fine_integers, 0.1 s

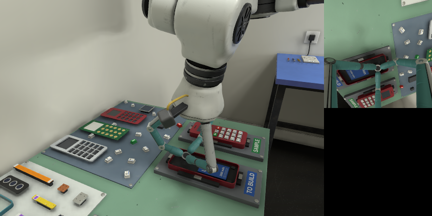R 368 140 808, 21 -8 -97, 91 -33 23, 13, tips 0 -12 167, 12 7 167, -12 7 167. Base. Camera 117 402 1105, 70 -57 -43, -63 -78 -1
36769,13968,80843,24154,16875,1954,1330,0,-1181,16705,1185,664,16695,-1198,674,16656,0,0,0

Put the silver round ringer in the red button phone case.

36880,13935,79738,24499,17116,1567,1154,0,-1099,16672,1153,702,16727,-1055,654,16628,-1,-1,0
